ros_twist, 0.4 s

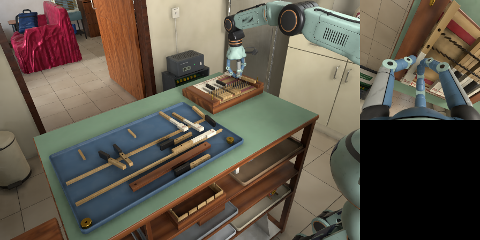R 667 -113 890, -9 -6 -99, -1 100 -6, 6, tips 0 -17 147, 4 5 146, -7 6 144. Base. Camera -158 784 1415, 70 -46 -55, -57 -82 -5

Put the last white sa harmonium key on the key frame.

twist: {linear: {x: 0.001, y: 0.000, z: 0.002}, angular: {x: 0.00, y: 0.00, z: 0.00}}
gripper: {position: 0.004}
thumb: {thumb_x: 0.000, thumb_y: -0.043, thumb_z: 0.020}
index: {index_x: 0.027, index_y: 0.034, index_z: 0.021}
middle: {middle_x: -0.032, middle_y: 0.023, middle_z: 0.022}
cmd_vel: {linear: {x: 0.000, y: 0.000}, angular: {z: 0.000}}
